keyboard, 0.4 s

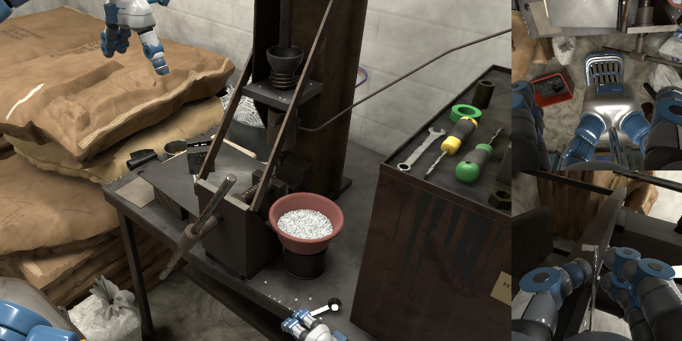R 91 821 576, -58 22 78, -27 -96 7, 10, tips 0 -17 115, 15 15 117, -15 15 117. L -224 320 818, 0 100 0, 75 0 -66, 115, tips 0 72 116, 15 -71 117, -15 -71 117. Camera 821, 0 58 81, 100 0 0

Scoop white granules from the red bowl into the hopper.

R> a3 f1 w1 i9 e7 j4 z6
